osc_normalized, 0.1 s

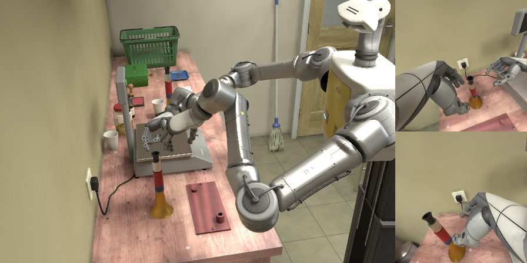R 729 -66 219, -7 79 -60, 100 8 -1, 31, tips 13 18 134, 16 83 136, 7 47 80, -11 44 72. L 630 59 317, 8 -33 -94, -97 -22 0, 49, tips 13 -18 134, 25 -84 136, 7 -84 136, -12 -84 132. Base. Camera 526 1115 941, 4 -87 -49, -100 -2 -4

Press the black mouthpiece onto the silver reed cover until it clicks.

done
